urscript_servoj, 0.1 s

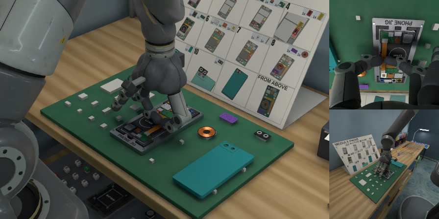R joints 0 34 28 116 -36 42 -61, 501 195 38, -1 1 -100, -8 100 1, 2, tips 0 -15 158, 30 118 163, 0 10 160, -30 118 163. Torso joints 776. Base. Camera -72 -533 692, 52 65 -55, 77 -63 -2
servoj([-0.0042, 0.5983, 0.4839, 2.0187, -0.6338, 0.7313, -1.0626])
rq_move(252)
set_thumb([0.000, -0.015, 0.158])
set_index([0.030, 0.118, 0.163])
set_middle([0.000, 0.010, 0.160])
set_ring([-0.030, 0.118, 0.163])
set_torso([0.776])
set_base([0.000, 0.000, 0.0000])

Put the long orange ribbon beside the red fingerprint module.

servoj([-0.0072, 0.6029, 0.4807, 2.0182, -0.6357, 0.7262, -1.0586])
rq_move(255)
set_thumb([0.000, -0.014, 0.157])
set_index([0.030, 0.117, 0.162])
set_middle([0.000, 0.009, 0.160])
set_ring([-0.030, 0.121, 0.160])
set_base([0.000, 0.000, -0.0002])
